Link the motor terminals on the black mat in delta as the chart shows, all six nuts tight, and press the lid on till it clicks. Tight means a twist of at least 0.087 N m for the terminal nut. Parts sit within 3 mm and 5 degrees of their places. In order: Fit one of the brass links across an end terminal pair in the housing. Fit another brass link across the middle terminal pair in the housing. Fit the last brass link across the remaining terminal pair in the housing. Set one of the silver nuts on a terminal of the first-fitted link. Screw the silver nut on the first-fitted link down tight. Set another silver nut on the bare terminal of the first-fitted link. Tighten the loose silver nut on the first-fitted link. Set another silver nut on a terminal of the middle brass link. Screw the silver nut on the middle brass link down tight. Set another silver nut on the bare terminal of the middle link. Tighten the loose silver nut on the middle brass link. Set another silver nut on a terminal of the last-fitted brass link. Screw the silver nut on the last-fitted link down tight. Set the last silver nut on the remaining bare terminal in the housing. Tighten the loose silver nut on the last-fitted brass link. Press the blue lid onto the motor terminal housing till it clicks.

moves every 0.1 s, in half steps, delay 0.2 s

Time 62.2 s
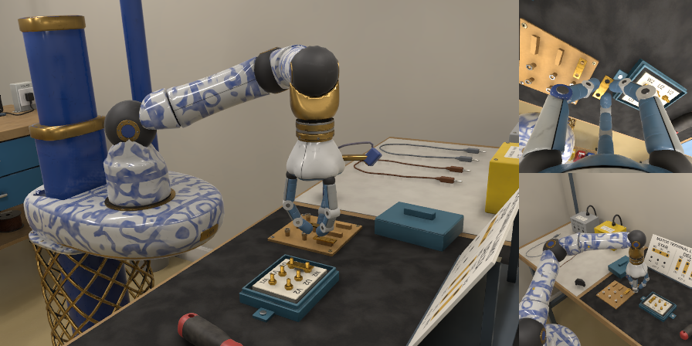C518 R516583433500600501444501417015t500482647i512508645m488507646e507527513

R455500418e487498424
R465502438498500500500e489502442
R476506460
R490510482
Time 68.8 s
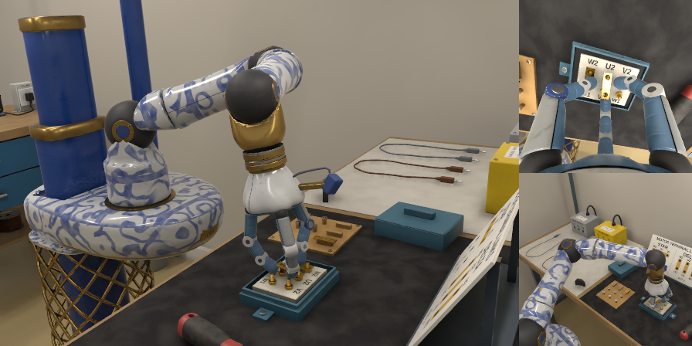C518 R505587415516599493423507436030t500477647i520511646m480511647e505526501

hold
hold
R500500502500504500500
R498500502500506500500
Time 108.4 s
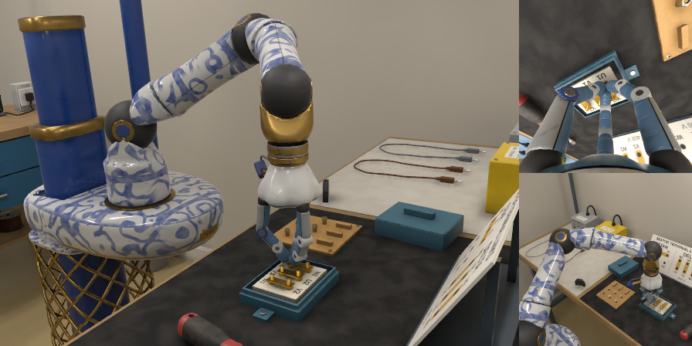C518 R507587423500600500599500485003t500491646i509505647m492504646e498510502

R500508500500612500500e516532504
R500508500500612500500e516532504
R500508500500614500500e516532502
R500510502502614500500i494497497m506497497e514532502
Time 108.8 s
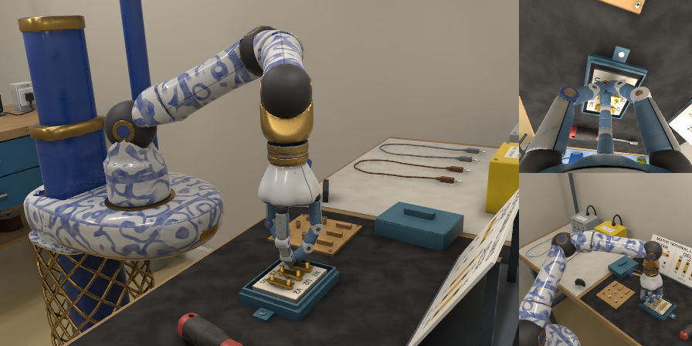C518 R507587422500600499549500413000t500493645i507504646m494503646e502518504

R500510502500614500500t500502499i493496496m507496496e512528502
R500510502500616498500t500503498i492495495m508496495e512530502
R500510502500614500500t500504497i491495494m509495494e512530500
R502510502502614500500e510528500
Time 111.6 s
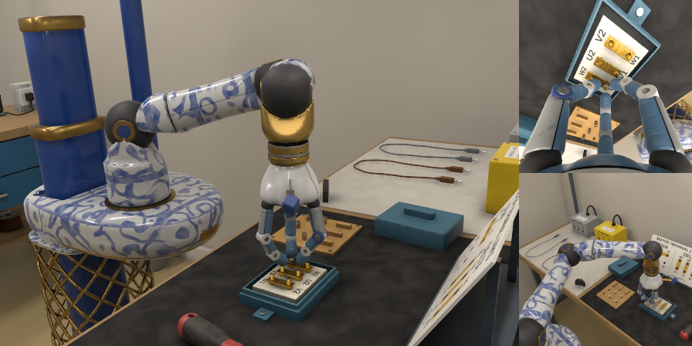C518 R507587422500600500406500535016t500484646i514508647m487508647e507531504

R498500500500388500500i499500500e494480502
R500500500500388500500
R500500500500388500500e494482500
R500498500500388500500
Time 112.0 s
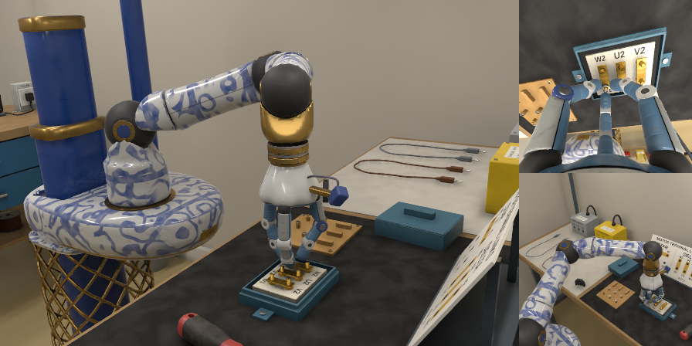C518 R507587422500600500410500456015t500484647i514508647m486508647e506527504

R498500500500388502500e492478500
R500500500500388500500e492478500
R500500500500386500500
R500498500500386500500e490476498
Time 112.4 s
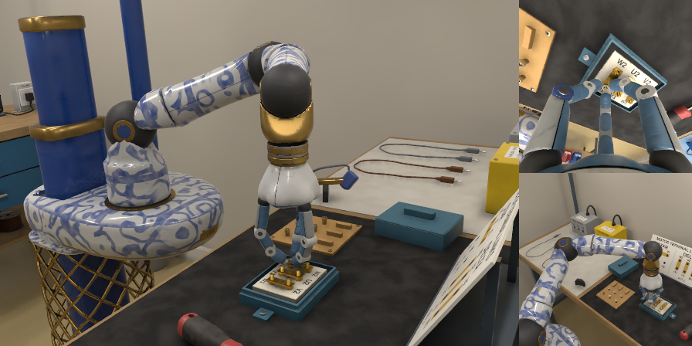C518 R507587422500600500470500404015t500484647i513508647m486508647e504522504

R500498500500388500500
R500500500500388500500e488474496
R498500500500386502500
R500500500500386502500e486474496
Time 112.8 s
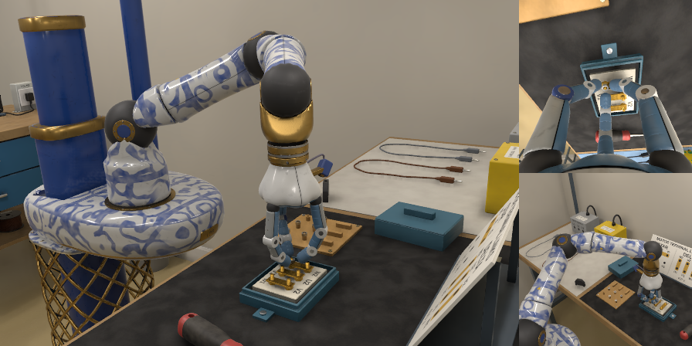C518 R507587423500600500540500408015t500484647i513508647m486508647e502518504

R500498500500388500500
R500498498500388500500e482474494
R500500500500388500500
R500500500500388500500e482474494
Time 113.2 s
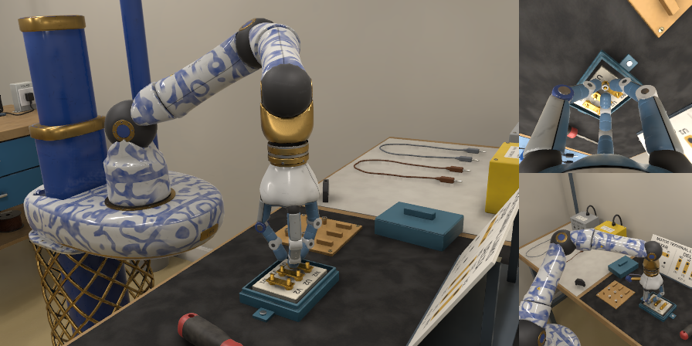C518 R507587423500600500594500466015t500484647i513508647m486508647e499512503

R498498500500386500500
R500500500500386502500e480472492
R502500500500388500500
R500500500500394500500e480478492
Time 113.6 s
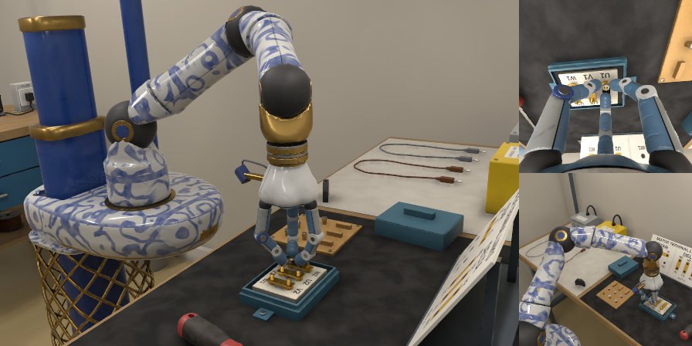C518 R507587422500600500584500554015t500484647i513508647m486508647e494505500

R498500500500432500500
hold
R500500500498496500500
hold
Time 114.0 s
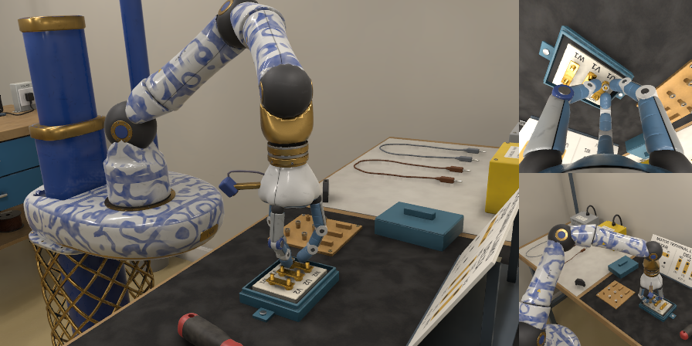C518 R507588423500600500548500588015t500485647i513508647m486508647e491502499

hold
R500498500500516500500t500503500i498499500m503498500
R500498500500530500500t500505500i496497500m504497500
R500498500500524500500t500505500m505497500
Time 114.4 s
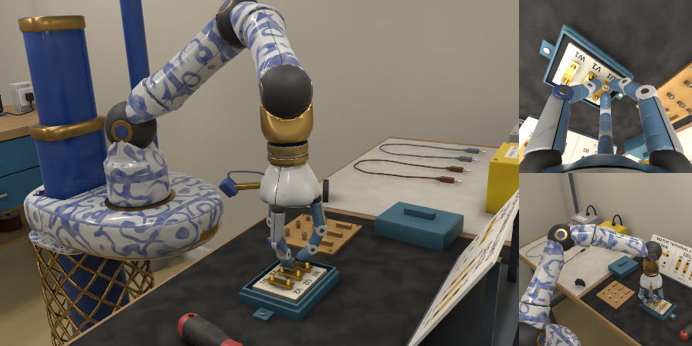C518 R507587423500600500551500586014t500485647i513508647m487508647e491501499

R500500500t500505500i496497500m505497500
R500502500t500505500i495498500m505497500
R500504500500502500500t500503500i499500500m501500500
R500506500502516500500t500503498i495498497m505497497
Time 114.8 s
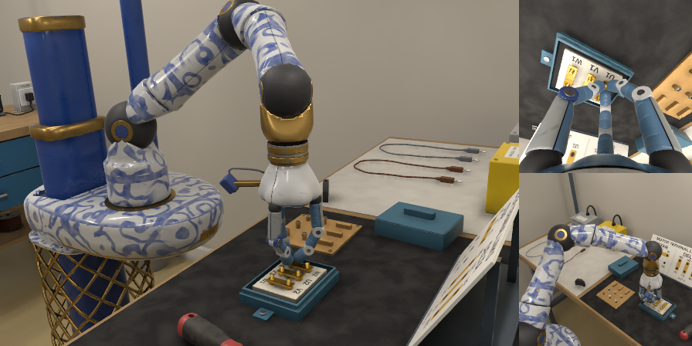C518 R507587422500600500560500580004t500491647i509505647m491505648e491502500

R500510500502534500500t500505496i492495494m508495494
R500508502500566500500i493496496e520522508
R500508502500592500500m507496496e526530512
R500510500500606500500i494498497e526534510
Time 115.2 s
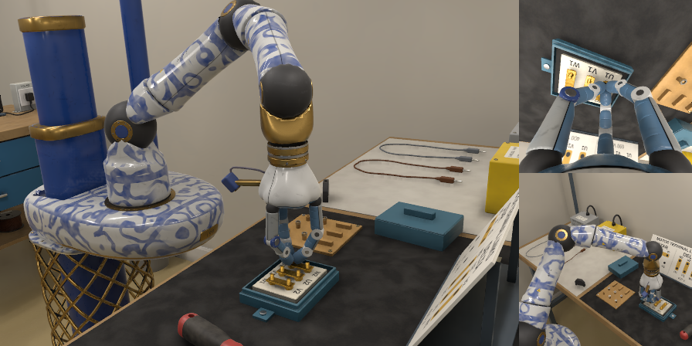C518 R507587423500600500578500563000t500494645i507503645m494504645e493504500

R500510500500610500500t500503499i493497497m507496497e522532508
R500510500500612500500i492497496m508496496e522534506
R500510500502610500500t500504498i491496495m509495495e520534506
R500510500502610500500e520534504
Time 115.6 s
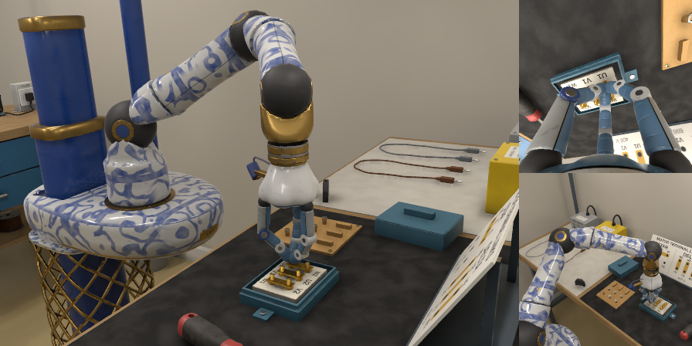C518 R507587423500600499600500491000t500495644i507503645m494503645e498510502

R500510500500610500500e518532506
R500510502500610500500e518532506
R500510502500610500500e516532504
R500510500502610500500e514530502
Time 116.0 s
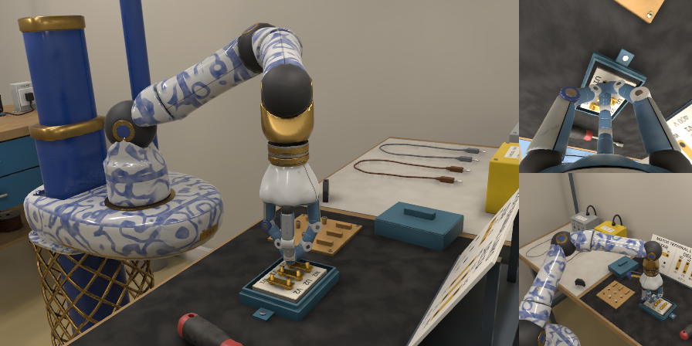C518 R507587422500600499564500423000t500495644i506503645m494503645e501516503

R500510502500610498500e514530502
R500510502500610498500e514530502
R500510502500610500500e512530502
R500510500502610500500t500504498e510528500
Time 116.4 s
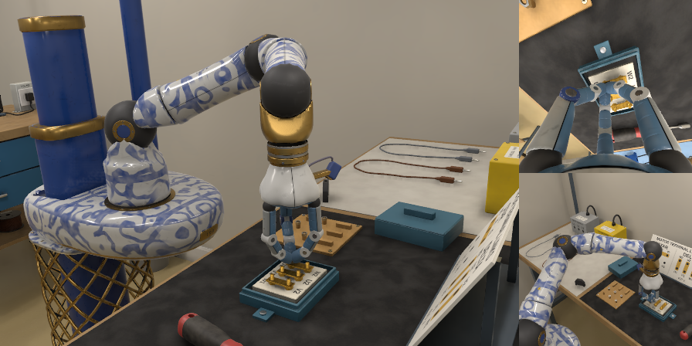C518 R507587422500600499491499400000t500495644i506503645m494503645e504521504

R502510502502610500500e510528500
R502510502500610500500e510526500
R502510502500610500500e510528502
R502510500500610500500e508526500
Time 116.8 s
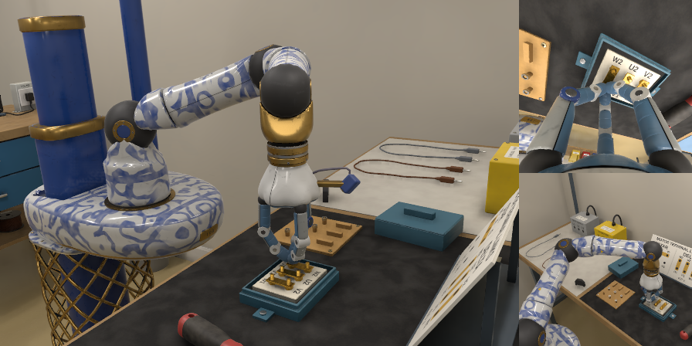C518 R507587422500600500423500436000t500495644i506503645m494503645e505526504

R502510500500610500500e506522498
R502510500500610500500e506522500
R502510500500608498500e506522500
R502510500500610498500e506522500
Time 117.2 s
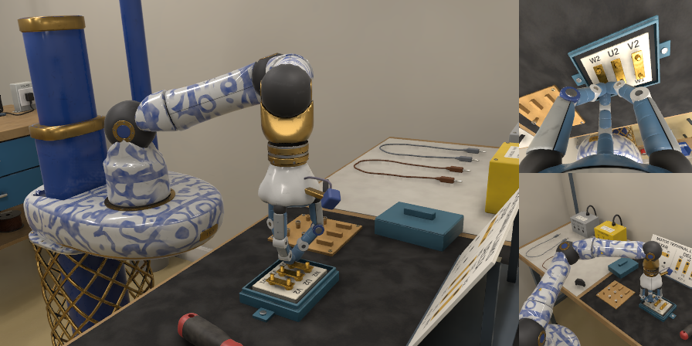C518 R507587423500600500400500509000t500495644i506503645m494503645e507530504

R502510500500612500500e506524498
R502510500500610500500e506524498
R502510500500602500500e504518498
R500510500500566500500e504516498
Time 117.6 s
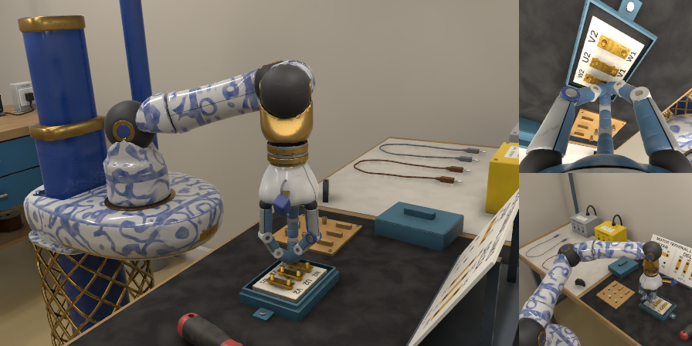C518 R507587423500600500436500577000t500495644i506503645m494503645e508534504

R500510500502528500500e502510498
hold
hold
R500506500
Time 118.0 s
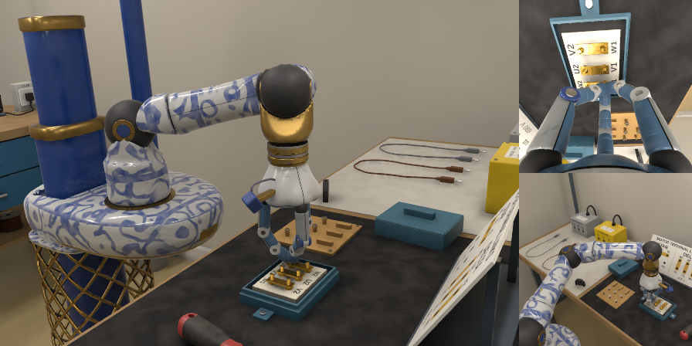C518 R507587423500600500461500592000t500495644i506503645m494503645e508535503

R500504500500498500500t500501499i495498497m505498497
R500502500500488500500t500495501i502502500m498502500
R500500500500472500500t500491502i507504501m493504501
R500500498500438500500t500490503i508505502m492505502e498492500
R500500500500408500500t500492503i506503502
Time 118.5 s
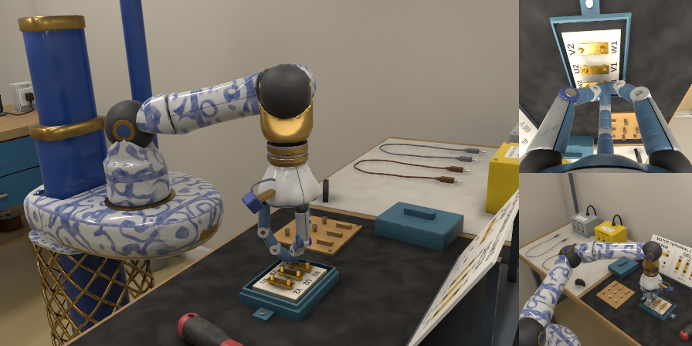C518 R507587423500600500456500590000t500493644i507504645m494503645e508534503

R500500500500394500500t500497501e496484502
R500498500500390500500
R500500500500388500500t500501499e496484502
R500500500500388500500
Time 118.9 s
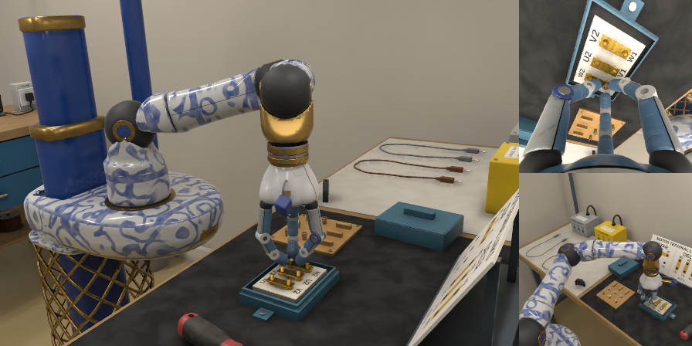C518 R507588423500600500411500545015t500484647i513507647m487508647e507531504

R500500500500390500500e496484502
R500500500500390500500
R500500500500390500500e494482502
R500500500500388500500
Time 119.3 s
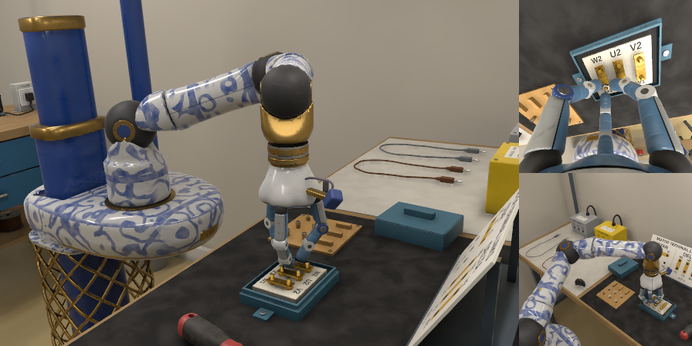C518 R507588423500600500403500477015t500485646i514507647m486508647e506528504

R500498500500388500500e492478500
R500498500500388500500
R500500500500388500500e492480500
R500500500500388500500
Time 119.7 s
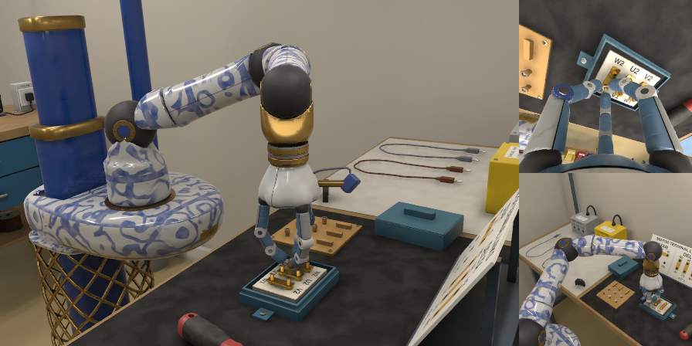C518 R507587423500600500458500409015t500485646i514507647m486508647e504522504

R498500500500390500500e490478498
R500498500500390500500
R500500498500390502500
R500498498500390500500e486474496
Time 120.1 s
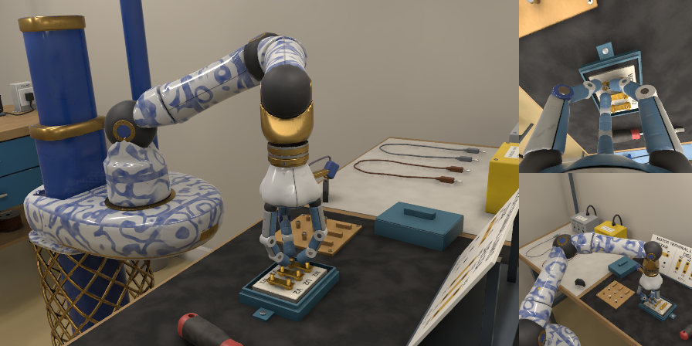C518 R507588423500600500536500407015t500485646i514507647m486508647e502517504

R500500500500390500500
R500500500500388500500e484474496
R500500500500388500500
R500498500500390500500e482472494
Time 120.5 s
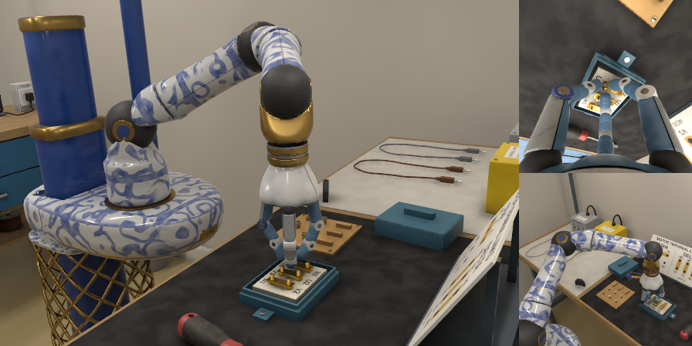C518 R507588422500600500587500451015t500485646i514507647m486508647e499513503

R500498500500390500500
R500500500500390500500e480474494
R498500500498388500500
R500500500498396500500e480476492
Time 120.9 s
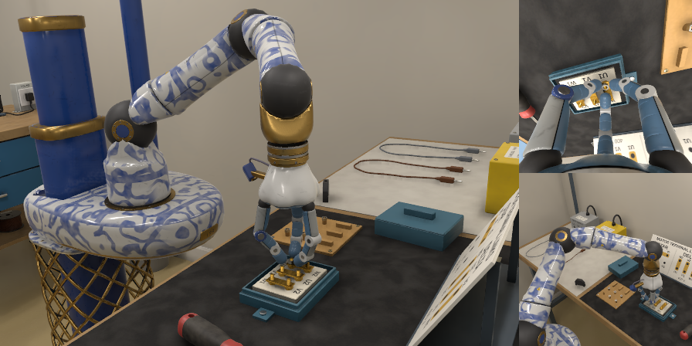C518 R507588422500600501592500538015t500485646i514507647m486508647e494505500

R500498500500434500500
R500500500500474502500
hold
hold
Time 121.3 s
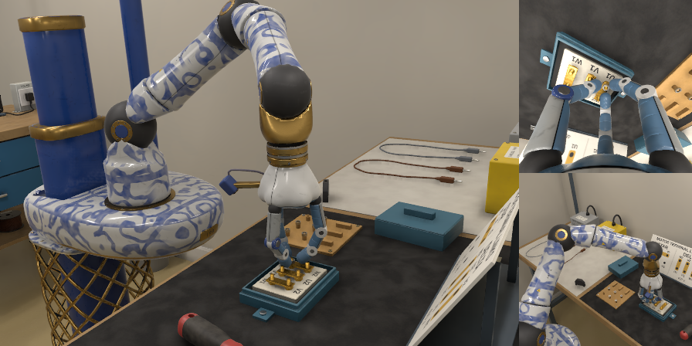C518 R507588422500600500556500583015t500485646i514507647m486508647e491502499

R500500500500508500500t500502500i497499500m502499500
R500500500500512500500t500504500i495498500m504498500
Rm504498500
Rt500504500i495497500m505497500
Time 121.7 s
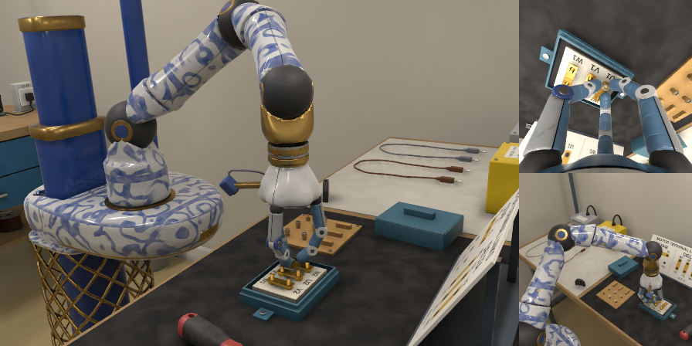C518 R507588423500600500557500582013t500486646i512507647m487507647e492502499

R500502500t500504501i497498500m505497500
R500504500500504500500t500504500i500500499m502499500
R500506500500516500500t500501499i496497497m503499498
R500510500500534500500t500504497i491495495m506496496
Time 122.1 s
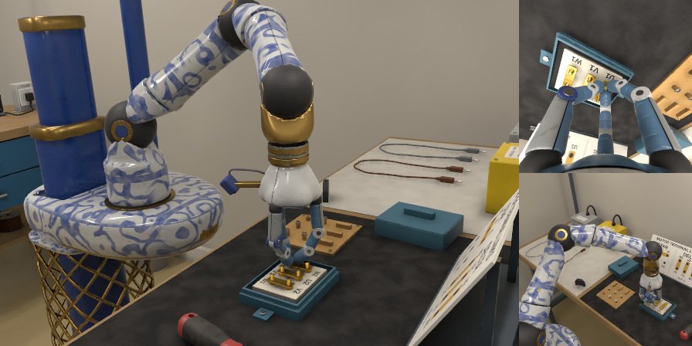C518 R507588423500600500559500581004t500490647i510506648m491505647e492502499

R500510502500564500500i490494495m507495496e516520506
R498508500500592500500i490496496m506496497e522528510
R500508500500606500500t500504498e524532510
R500508500500608498500m505496497e524532508
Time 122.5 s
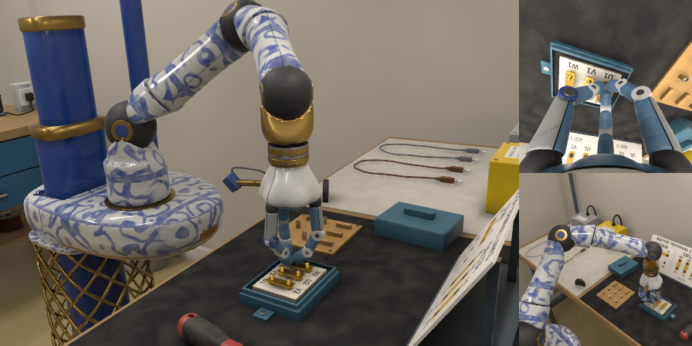C518 R507588423500600500582500557003t500491646i509504647m493505646e494505501

R500508500500608498500e522532508
R500508500502608500500e520532506
R500508500502608500500e520534504
R500510500500608500500e518532504
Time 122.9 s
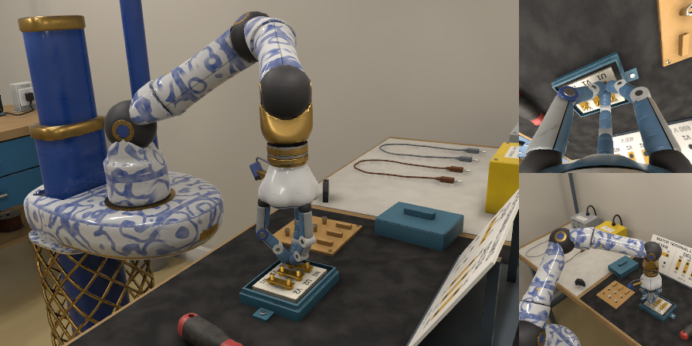C518 R507588423500600499600499494001t500491646i508504647m493504645e497509502

R498510500500610500500i494498497m504497498e518532504
R498510500502608500500t500504498i494497497m506497497e516532502
R498510500502608500500i493496496m507496496e516532502
R498510500500608500500t500505498i492495496m508495496e514530502
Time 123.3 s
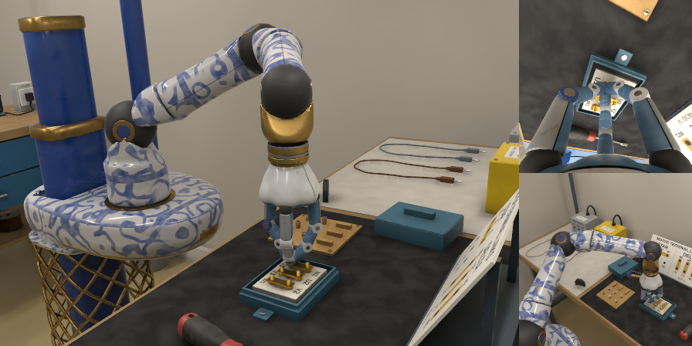C518 R507588423500600500559500420000t500492645i506504645m493504645e502517504

R498510500500610500500t500505498i491494495m509495495e512528502
R498510502502608500500e512530502
R500512502502608500500e512530500
R500512502500602500500i491495494e510526502
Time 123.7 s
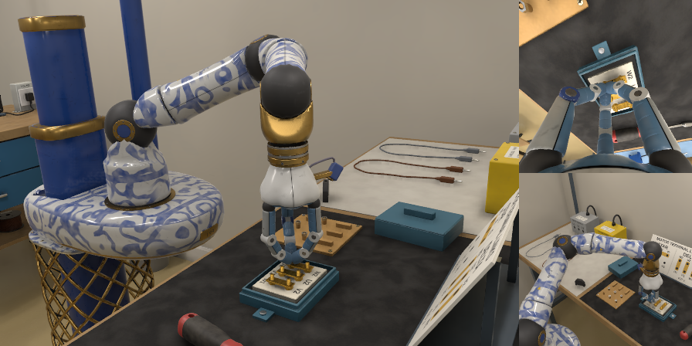C518 R507588422500600499487499401000t500495644i506503645m494503645e504522504

R500512502500566500500e508522502
R500510502502526500500e504512500
Re502506500
hold
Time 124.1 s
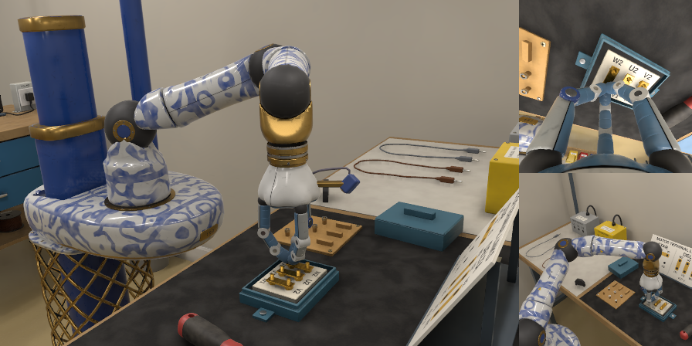C518 R507588422500600499436500423000t500495644i506503645m494503645e505525504

R500512502t500506496i488493492m512493492
R500514502t500510493i482489487m518490487
R500516502t500511493i481489486m519490486
R500520502500504502500t500512493i480489486m520490486
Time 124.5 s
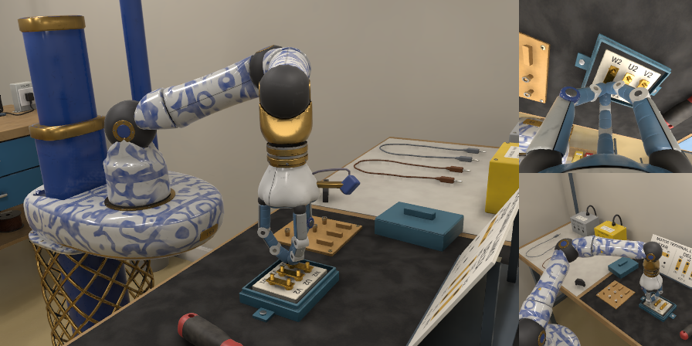C518 R507588422501600500435500424000t500495644i506503645m494503645e505525504

R500522502500510502500t500513492i479488485m521489485
R502524502502520500500t500514492i478488484m522489484
R502524502502530500500t500515491i478487483m523488483
R502524502502536500500t500515490i477487481m523488482
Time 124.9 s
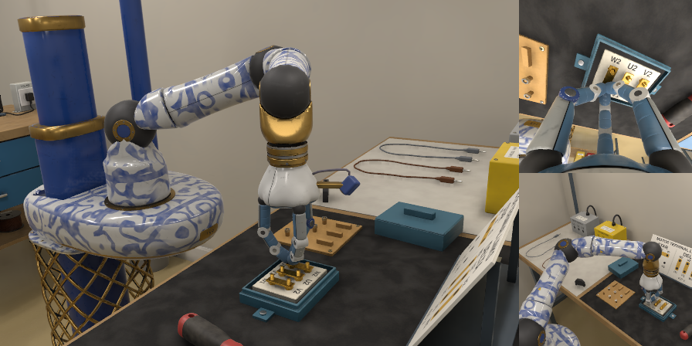C518 R507588422500600499431499428000t500494644i505503645m494503645e505526504

R502524502502538502500t500516490i476486481m524487481
R502524502502538502500t500517489i475486479m525487480e506520500
R502524502502538500500i474485479m526486479e508524502
R502524502502538500500t500518488i473485478m527486478
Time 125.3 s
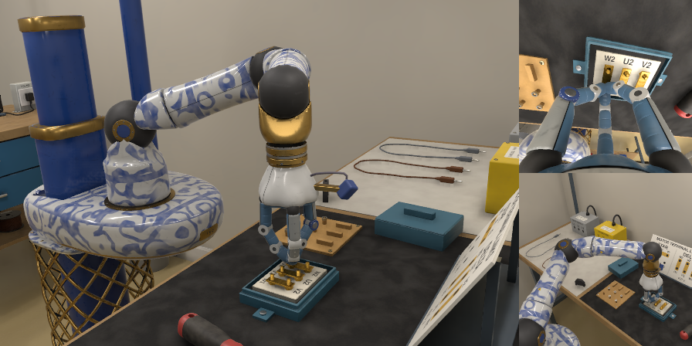C518 R507588422500600499415500447000t500494644i505503645m494502645e506527504

R502524502502538500500t500519487i473485476m528485477
R502524502502536500500i472484476m528485476
R502524502502536500500t500520486i471484474m529485475
R502524502502538502500t500521485i470483473m530484473
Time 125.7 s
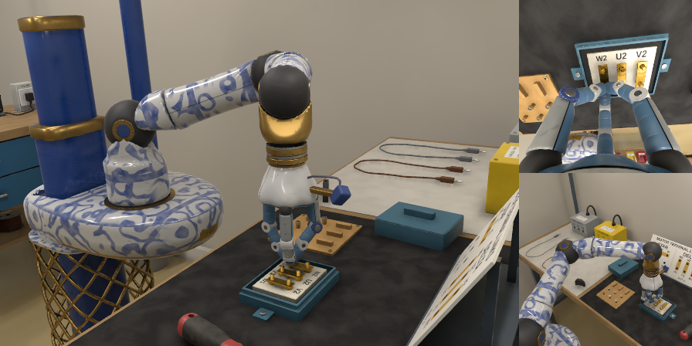C518 R507588422501600499404500472000t500494644i505503645m494502645e506528504

R502524502502538502500e506522502
R502524502502536500500e506522500
R502524502502538500500e506522500
R502524502502538500500
